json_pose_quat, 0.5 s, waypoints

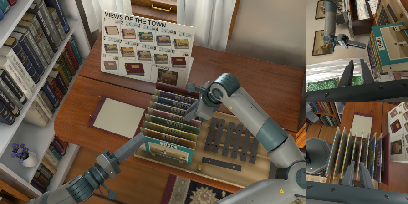R 478 -468 209, 23 32 -92, 80 -60 -1, 19. L 426 -266 258, 38 -92 0, 0 0 -100, 24. Base. Camera -27 -204 1305, 48 -12 -87, -32 -94 -4
{"right": {"position": [0.478, -0.468, 0.209], "rotation": [0.094, -0.876, -0.439, -0.178], "gripper": 0.019}, "left": {"position": [0.426, -0.266, 0.258], "rotation": [0.139, -0.137, 0.692, -0.695], "gripper": 0.024}, "base": [0.000, 0.000, 0.000]}

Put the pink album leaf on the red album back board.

{"right": {"position": [0.505, -0.445, 0.202], "rotation": [0.116, -0.864, -0.433, -0.230]}, "left": {"rotation": [0.138, -0.136, 0.693, -0.695]}}
